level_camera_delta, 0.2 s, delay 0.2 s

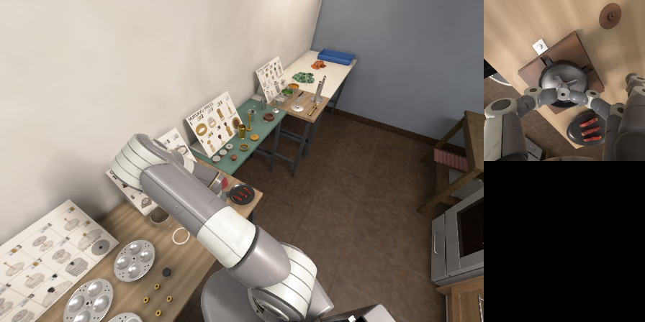R -118 921 485, 1 100 0, -35 1 94, 17, tips 0 -23 156, 30 109 169, 0 18 159, -30 108 169. Base. Camera 976, 0 74 68, 100 0 0

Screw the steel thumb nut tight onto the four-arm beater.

R501505501500542500485t500510497i500495502m500483493r500496503 B500500500
